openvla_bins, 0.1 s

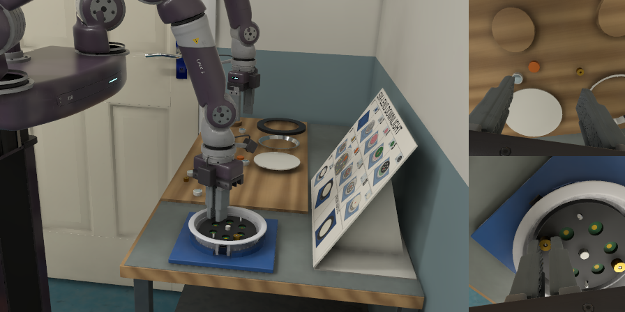R -36 119 1090, -3 93 36, 80 24 -55, 12. L 20 -122 1469, -3 94 35, 45 -30 84, 72. Base. Camera 553, 4 -93 -36

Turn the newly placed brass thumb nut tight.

128 128 128 128 136 131 73 128 128 128 128 128 128 197 128 128 128
